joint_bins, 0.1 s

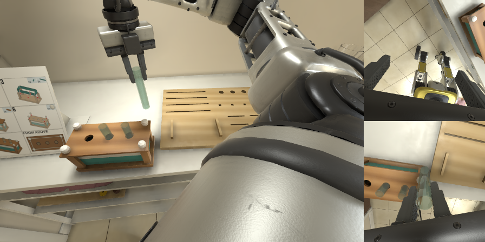R joints 102 55 -83 105 -79 104 74, 418 -251 1116, -1 -1 -100, -38 -92 1, 22. L joints 145 39 -112 100 133 -99 56, 365 171 1254, 0 0 -100, 0 -100 0, 110. Torso joints 458. Base. Head -49 48. Camera 91 -60 1329, 44 -51 -74, -76 -65 0

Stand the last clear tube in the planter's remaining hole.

130 110 127 117 130 127 135 0 128 128 128 128 128 128 128 255 128 128 128 128 128 128
